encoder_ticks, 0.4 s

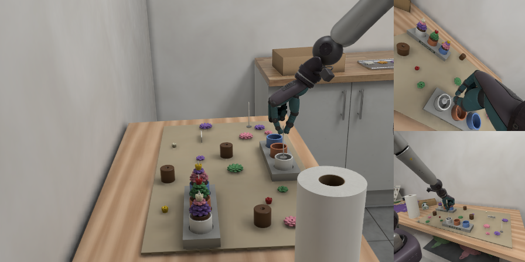R joints -17 11 -16 126 30 8 -30, 478 34 145, 0 0 -100, 100 7 0, 0, tips 16 39 124, 16 55 125, 6 44 72, -10 40 64, -22 39 58. Torso joints 719. Base. Camera 623 1150 575, 8 -93 -36, -100 -6 -5
1853,2169,1863,3479,2392,2138,1702,0,16,39,124,16,55,125,6,44,72,-10,40,64,-22,39,58,719,0,0,2048

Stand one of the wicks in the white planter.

2027,2213,2052,3496,2481,2065,1598,0,15,40,124,17,54,125,6,43,72,-10,40,64,-21,39,59,719,0,0,2048
